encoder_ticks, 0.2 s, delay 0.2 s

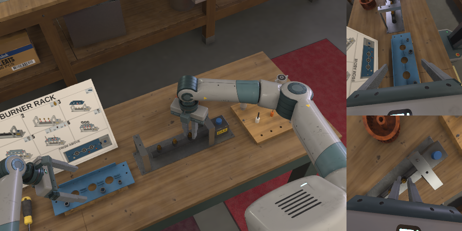R joints 81 20 -83 81 -99 92 111, 677 -79 61, 0 -1 -100, -77 -64 1, 23. L joints 62 56 -55 77 105 -87 106, 647 376 81, 0 -56 -83, -100 0 0, 120. Torso joints 660. Base. Camera -32 235 1162, 58 -21 -78, -41 -91 -6
2970,2277,1100,2974,921,3099,3307,23,2753,2682,1420,2922,3245,1056,3256,120,660,0,0,2048

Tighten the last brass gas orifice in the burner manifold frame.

2987,2280,1071,2977,940,3076,2605,23,2753,2682,1420,2922,3245,1055,3256,120,660,0,0,2048
